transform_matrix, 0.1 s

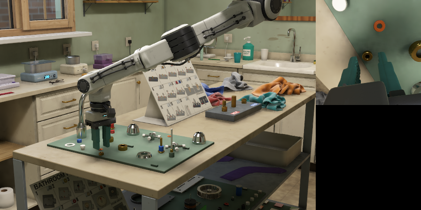R 836 219 46, 0 0 -100, -54 -84 0, 31. Base. Camera 234 1588 529, 27 -94 -23, -96 -28 0
matrix: 0.843 -0.538 0.004 0.836 -0.538 -0.843 0.002 0.219 0.002 -0.003 -1.000 0.046; gripper: 0.031
base: 0.000 0.000 0.000

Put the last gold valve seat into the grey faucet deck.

matrix: 0.843 -0.538 0.003 0.836 -0.538 -0.843 0.001 0.221 0.002 -0.003 -1.000 0.034
